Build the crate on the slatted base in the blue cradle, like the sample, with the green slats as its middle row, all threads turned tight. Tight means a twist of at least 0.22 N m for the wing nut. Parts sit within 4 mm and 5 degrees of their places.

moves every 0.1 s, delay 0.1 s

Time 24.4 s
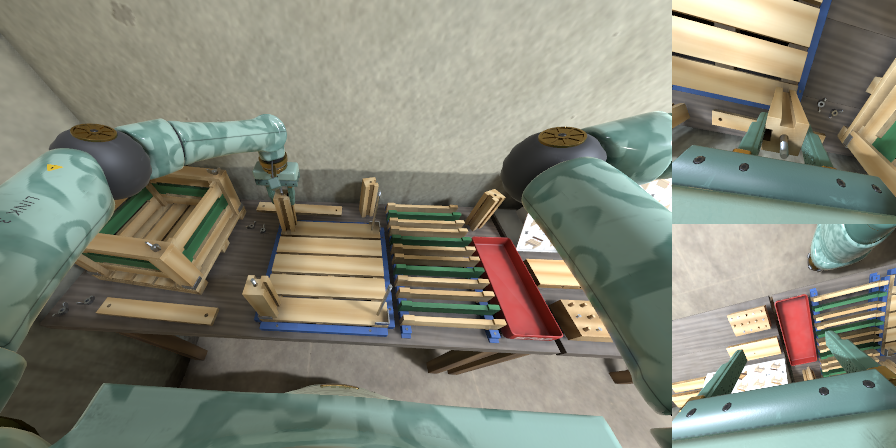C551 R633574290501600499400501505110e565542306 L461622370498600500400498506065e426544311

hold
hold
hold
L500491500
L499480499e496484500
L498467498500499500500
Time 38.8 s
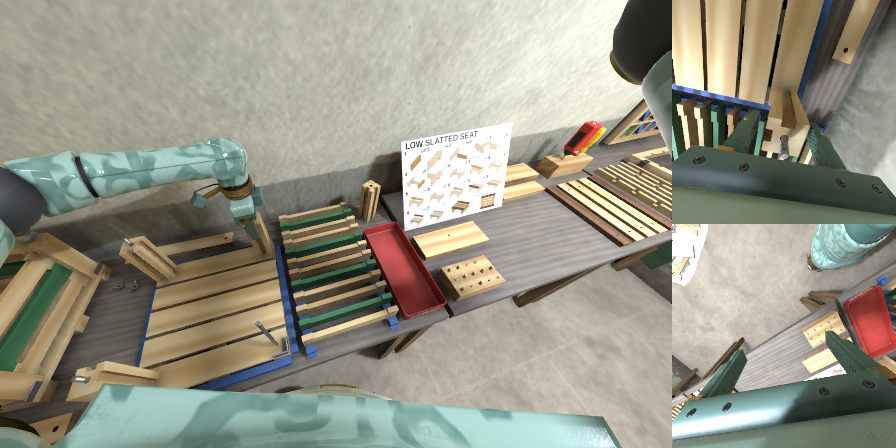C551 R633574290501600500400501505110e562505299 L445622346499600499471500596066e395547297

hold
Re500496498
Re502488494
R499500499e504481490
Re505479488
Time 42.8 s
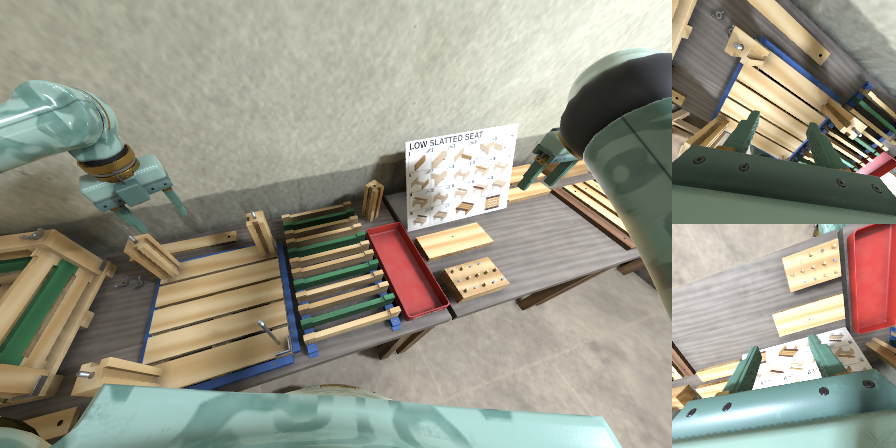C551 R622590354500600499402500478066e568524305 L410592326499600499579501561066e367538265

B495508558
B495508565
B494509570
B494509570
B494509569
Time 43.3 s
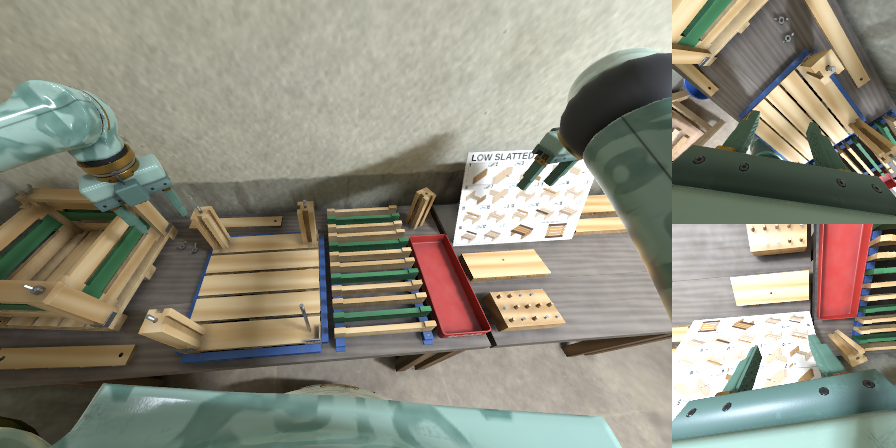C551 R623590354501600499402501478066e568525306 L410592326499600499579501561066e367538263

B495508564
B495507556
B496506547
B497505534
B498503520
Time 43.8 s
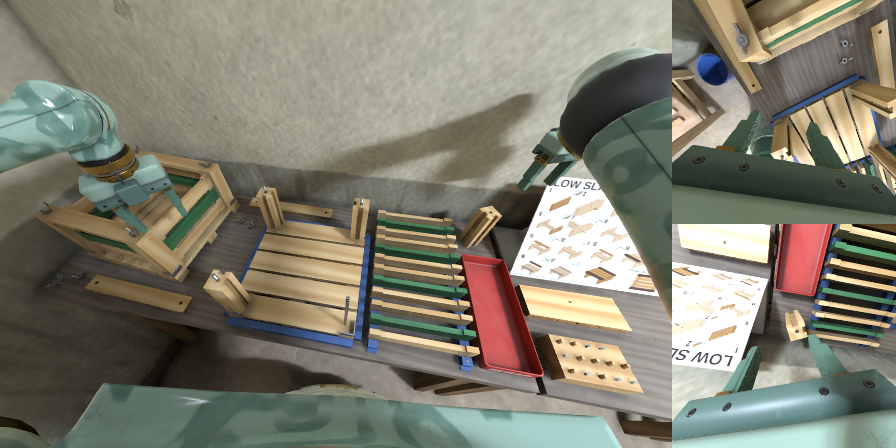C551 R623590354501600499402501478066e570525305 L410592326499600500579501561066e368538266

hold
hold
hold
hold
hold
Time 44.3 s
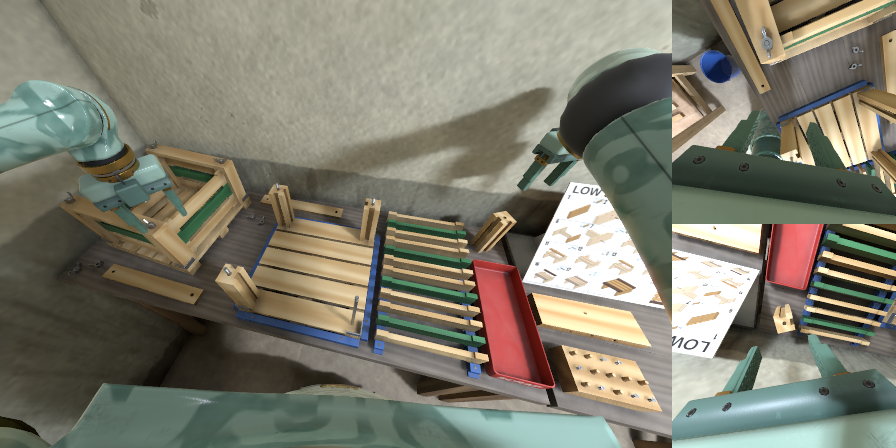C551 R623590354501600499402501478066e570525304 L410592326499600499579501561066e369538267

hold
hold
R500507500
R500516500
R499529500
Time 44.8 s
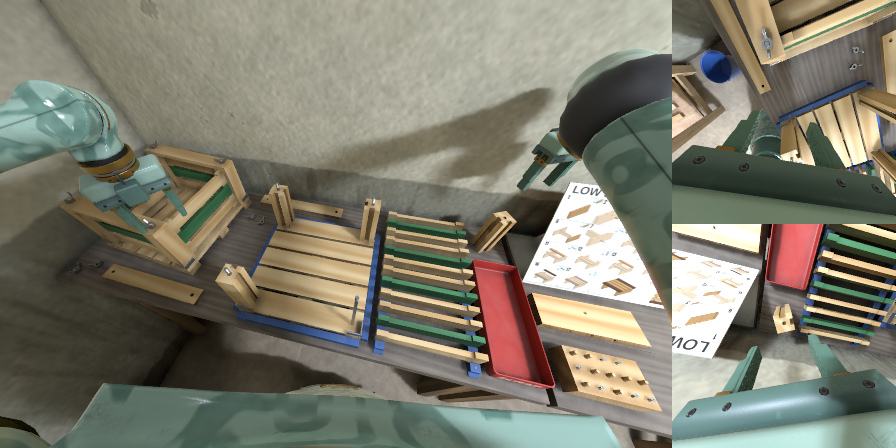C551 R623592354501600499402501478066e571527305 L410592326499600499579501561066e369538267

R499539500
R500543500501500500500
R500542500
R499532500
R499521500
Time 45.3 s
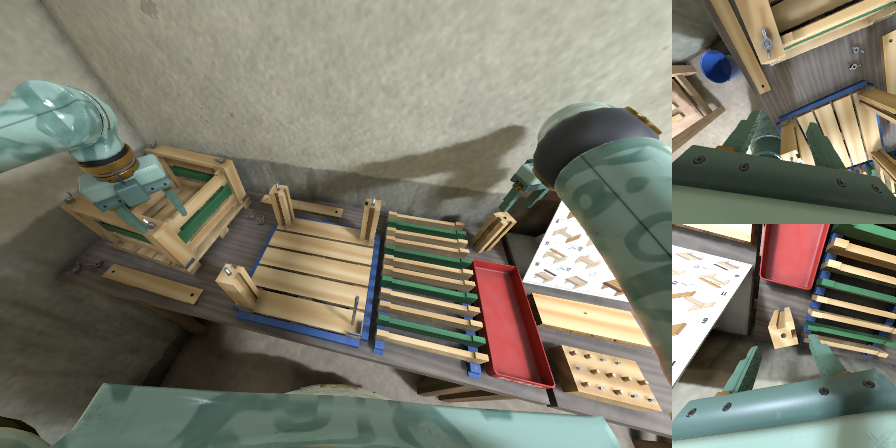C551 R622613354501600500402501478066e572540305 L410592326499600499579501561066e369538267

R500510500
hold
R500499499
hold
hold
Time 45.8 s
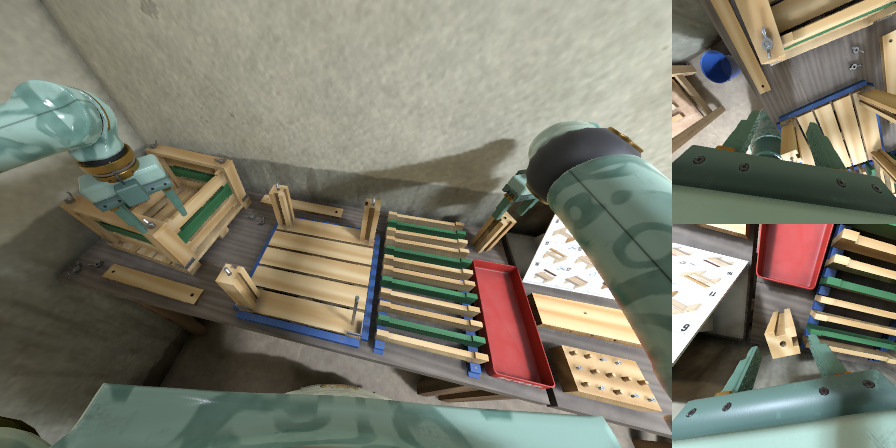C551 R622617355501600500402501478066e573541305 L410592326499600499579501561066e369538267

hold
R501506500
R502514501500499500500
R502520501
R501522500
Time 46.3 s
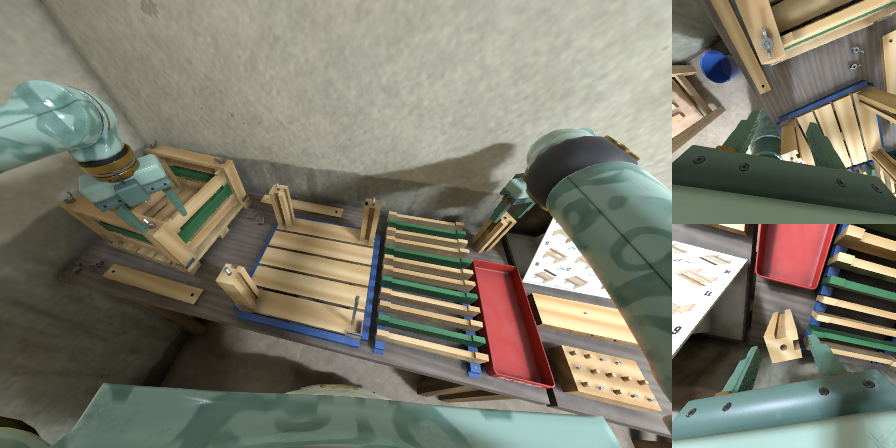C551 R623622355501600500403501477066e575546304 L410592326499600499579501561066e369538267

R500518499501500500500
R500513500
R500506500
hold
hold
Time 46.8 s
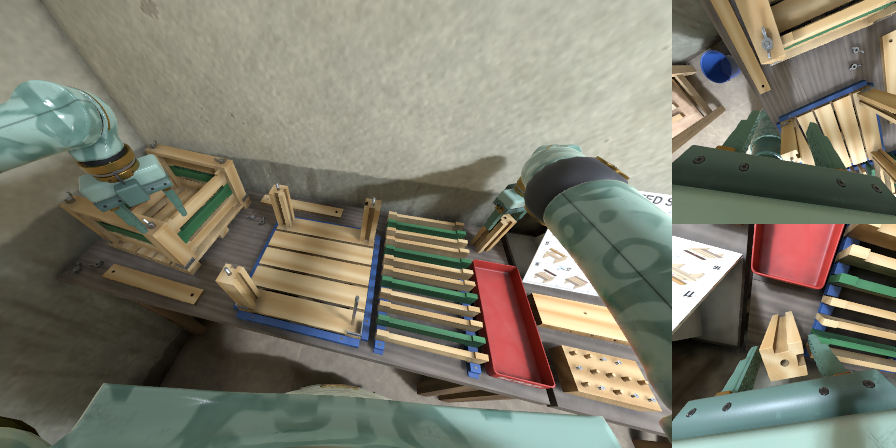C551 R623629355501600501403501477066e577550304 L410592326499600499579501561066e369538267

hold
R499499500500500500460
R500500500500500500460
R500500500500500500460
R500500499500500500490
R500500499500500500490
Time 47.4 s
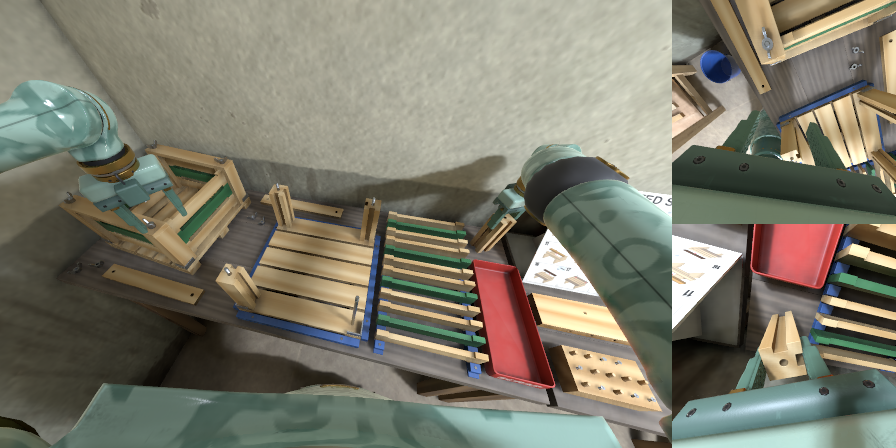C551 R623629355501600501403501477044e577550304 L410592326499600499579501561066e369538267

R500500499500500500490
hold
hold
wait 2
R501492500e501492501
R501482500
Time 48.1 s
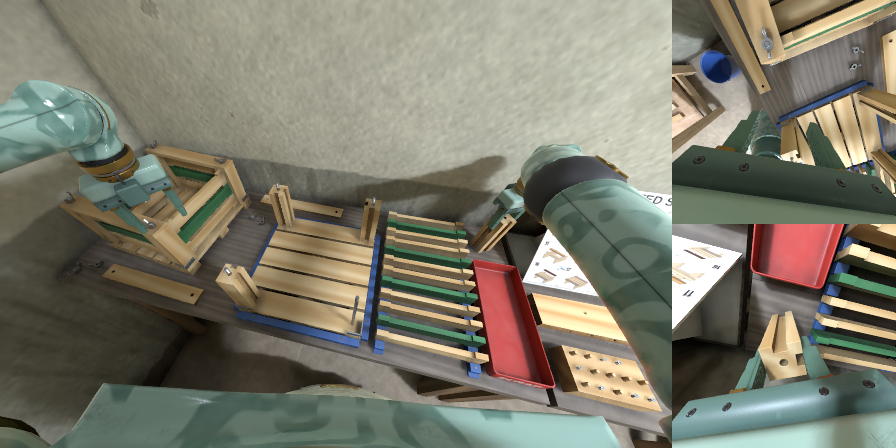C551 R623627355501600501403501477044e576548304 L410592326499600499579501561066e369538267

R501469500
R501459499
R501454499500500499500
R499453498
R489458494
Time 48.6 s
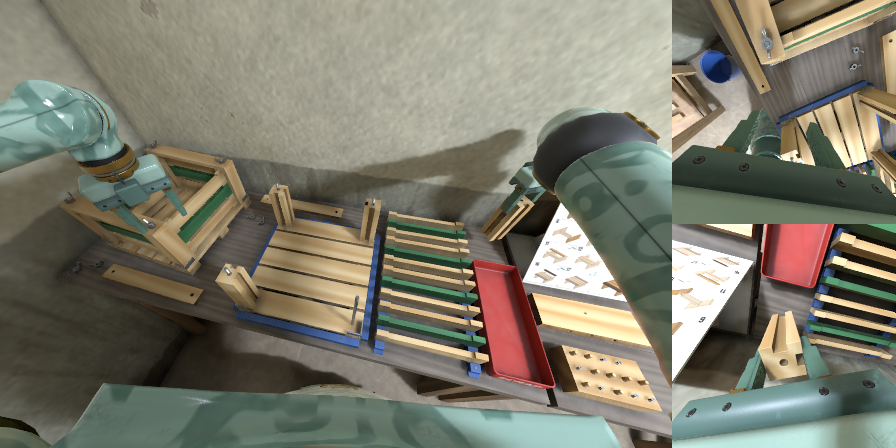C551 R623606355502600501403502477044e571534305 L410592326499600499579501561066e369538267

R479463490e470467499
R472469487
R470473486499500501500
R475480487
R484486491
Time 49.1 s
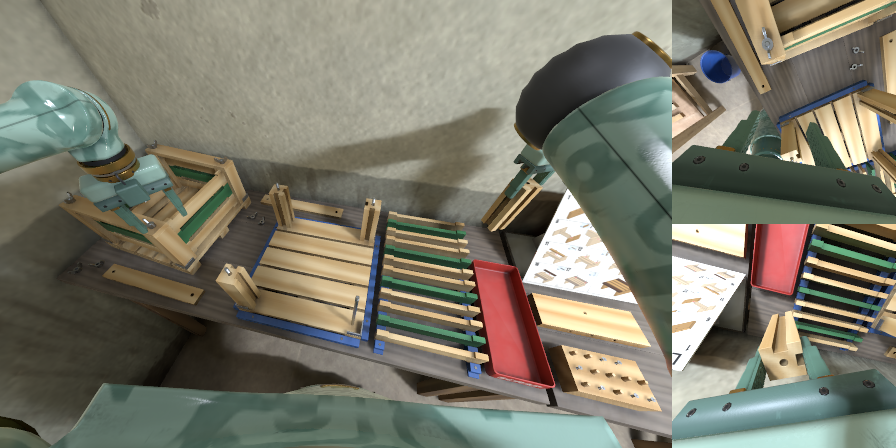C551 R610590349501600501403501477044e554520304 L410592326499600499579501561066e369538267

R493493496
R498498499
hold
hold
hold
R500499499
